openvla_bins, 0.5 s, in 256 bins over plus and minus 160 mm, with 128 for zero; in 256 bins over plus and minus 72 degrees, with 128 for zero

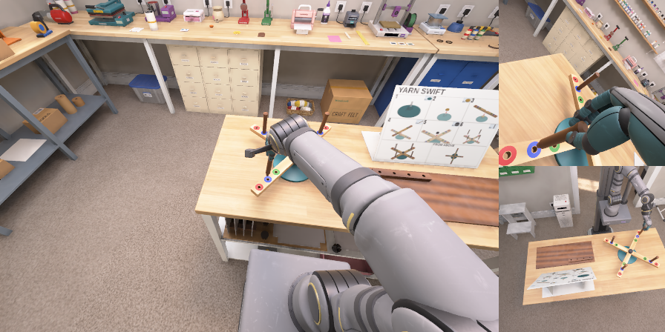R 64 -34 578, 0 59 81, 0 -81 59, 8, tips 14 28 104, 21 46 105, 6 50 105. Base. Head 8 52. Camera 643, 0 -62 -79

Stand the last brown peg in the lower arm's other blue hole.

128 138 140 128 130 127 0 128 128 128 128 128 128 128 128 128 128 128 128 128 128
